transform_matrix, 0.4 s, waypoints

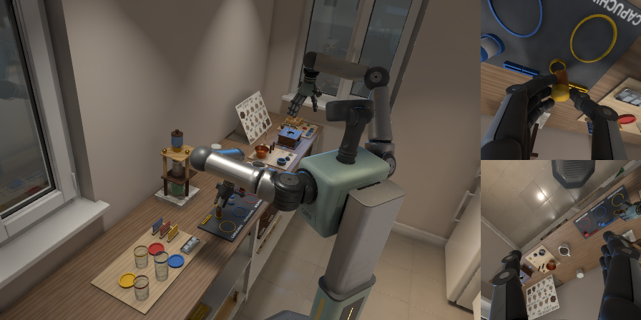R 525 -194 562, 0 0 -100, 0 100 0, 126, tips 0 -75 145, 23 74 147, 0 74 147, -23 74 147. L 536 236 100, 20 19 -96, -76 64 -3, 25, tips 0 21 145, 23 -15 146, 0 -22 147, -23 -17 146. Base. Camera -645 907 1198, 72 -47 -52, -50 -86 9
right matrix: -1.000 -0.001 -0.003 0.525 -0.001 1.000 -0.001 -0.194 0.003 -0.001 -1.000 0.562; gripper: 0.126; thumb: 0.000 -0.075 0.145; index: 0.023 0.074 0.147; middle: 0.000 0.074 0.147; ring: -0.023 0.074 0.147
left matrix: -0.615 -0.764 0.197 0.536 -0.741 0.645 0.186 0.236 -0.269 -0.032 -0.963 0.100; gripper: 0.025; thumb: 0.000 0.021 0.145; index: 0.023 -0.015 0.146; middle: 0.000 -0.022 0.147; ring: -0.023 -0.017 0.146
base: 0.000 0.000 0.000

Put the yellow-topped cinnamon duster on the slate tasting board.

right matrix: -1.000 0.000 -0.003 0.525 0.000 1.000 -0.001 -0.194 0.003 -0.001 -1.000 0.562
left matrix: -0.619 -0.759 0.202 0.538 -0.738 0.650 0.182 0.227 -0.269 -0.037 -0.962 0.091; gripper: 0.010; thumb: 0.000 0.016 0.144; index: 0.023 -0.014 0.146; middle: 0.000 -0.014 0.145; ring: -0.023 -0.016 0.146
